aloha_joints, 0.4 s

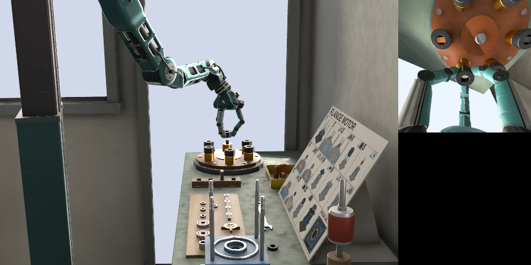R joints -40 30 63 -33 -71 -121, 504 279 100, -1 -1 -100, -97 25 1, 29, tips 0 -23 151, 20 12 152, -19 11 151. Torso joints 777. Camera -9 -1375 505, 23 95 -23, 97 -24 -2
[-0.695, 0.527, 1.092, -0.583, -1.235, -2.108, 0.20, 0.000, -0.023, 0.151, 0.020, 0.012, 0.152, -0.019, 0.011, 0.151, 0.777]

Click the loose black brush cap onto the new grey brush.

[-0.695, 0.535, 1.072, -0.588, -1.218, -2.096, 0.09, 0.000, 0.003, 0.138, -0.012, -0.007, 0.128, 0.012, -0.006, 0.130, 0.777]
